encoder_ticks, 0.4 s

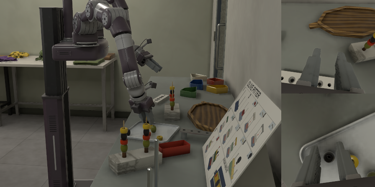R joints 59 69 20 67 40 43 35, 360 -494 890, 29 37 -88, 79 -61 0, 29. L joints -46 12 71 83 25 -43 173, 428 -104 1050, 74 -35 -57, -44 -90 -1, 28. Torso joints 872. Base. Camera 310 -1877 1347, 1 97 -24, 100 -1 0
2716,2831,2276,2807,2505,2532,2444,29,1521,2189,2859,2992,2336,1560,4013,28,872,0,0,2048

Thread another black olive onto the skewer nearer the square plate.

2717,2833,2275,2805,2506,2534,2443,22,1521,2189,2858,2992,2336,1560,4012,28,872,0,0,2048
